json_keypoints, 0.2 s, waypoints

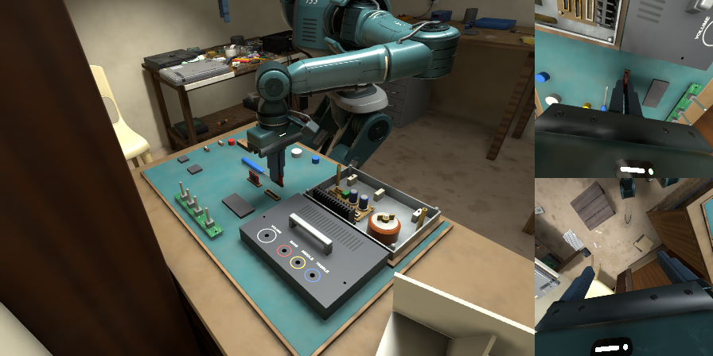R 357 -215 307, 0 0 -100, 0 100 0, 110. L 368 505 81, 1 0 -100, 91 42 1, 5. Base. Camera 501 1058 477, -16 -80 -58, -97 24 -6
{"right": {"points": [357.2, -215.2, 427.0, 357.2, -280.1, 306.9, 357.1, -150.1, 307.0]}, "left": {"points": [366.6, 505.0, 200.5, 379.0, 510.2, 80.6, 356.5, 500.0, 80.4]}, "base": [0.0, 0.0, 0.000]}

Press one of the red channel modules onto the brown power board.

{"right": {"points": [356.9, -214.8, 427.1, 356.9, -279.8, 307.1, 356.9, -149.8, 307.2]}, "left": {"points": [330.0, 535.5, 221.7, 340.3, 539.9, 101.7, 321.8, 531.5, 101.6]}, "base": [0.1, 0.0, 0.000]}
